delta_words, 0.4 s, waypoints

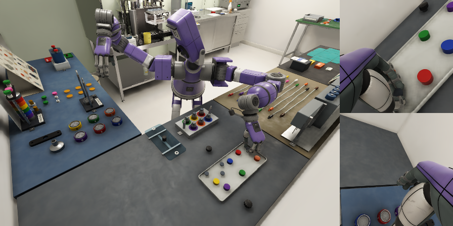R -281 365 760, 0 100 0, -5 0 -100, 96, tips 15 -12 123, 21 106 124, 4 106 125, -13 107 122. L 381 653 525, -1 100 0, -35 0 94, 10, tips 16 -35 123, 24 -60 125, 6 -60 124, -10 -40 63. Base. Camera 672, 1 64 77, 100 -1 0

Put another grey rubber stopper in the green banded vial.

L left 43 up 31 away 26 ccw 7 close 10t501487496i499507498m500507497r500499495 B500500500
